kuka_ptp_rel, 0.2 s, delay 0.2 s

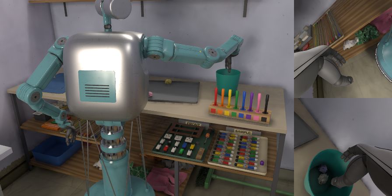R joints 58 61 -14 47 70 -72 -35, 539 -640 931, -1 0 -100, 100 5 -1, 65, tips 15 6 124, 24 87 125, 6 87 126. L joints -45 24 -1 105 10 -27 15, 111 323 564, -26 0 -97, -97 0 26, 46, tips 15 -16 124, 21 -77 125, 4 -77 125. Torso joints 269. Base. Camera -1258 -467 1456, 91 19 -38, 19 -98 -4

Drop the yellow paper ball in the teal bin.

R: PTP_REL {A1 -2.71, A2 1.07, A3 -2.09, A4 10.21, A5 -0.83, A6 0.71, A7 7.93}
R: GRIP(65.5)
L: PTP_REL {A1 0.11, A2 -0.04, A3 -0.06, A4 -0.18, A5 -0.02, A6 0.04, A7 -0.02}
